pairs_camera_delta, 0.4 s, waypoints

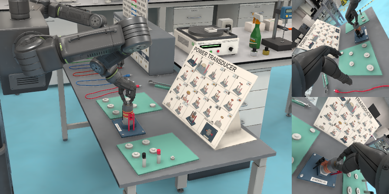R -71 18 1494, 1 91 41, 99 -6 12, 3, tips 8 28 104, 15 48 104, 6 38 53, -8 36 47, -18 35 43. L -152 -157 1724, -2 91 41, -80 -26 54, 76, tips 13 5 105, 20 -83 105, 5 -84 105, -8 -34 56, -17 -33 50. Base. Camera 753, 2 -91 -41

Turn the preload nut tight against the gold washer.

R: position x=+0 y=+1 z=+0 rotation rx=+0.0 ry=+0.3 rz=+0.1 grip=+23 thumb thumb_x=+15 thumb_y=-20 thumb_z=-1 index index_x=-2 index_y=+7 index_z=-1 middle middle_x=+0 middle_y=+0 middle_z=+0 ring ring_x=+0 ring_y=+0 ring_z=+0 little little_x=+0 little_y=+0 little_z=+0 | L: position x=+0 y=+0 z=+0 grip=-1 thumb thumb_x=+0 thumb_y=+0 thumb_z=+0 index index_x=+0 index_y=+0 index_z=+0 middle middle_x=+0 middle_y=+0 middle_z=+0 ring ring_x=+0 ring_y=+0 ring_z=+0 little little_x=+0 little_y=+0 little_z=+0 | base forward=+0 left=+0 turn_left=+0.0
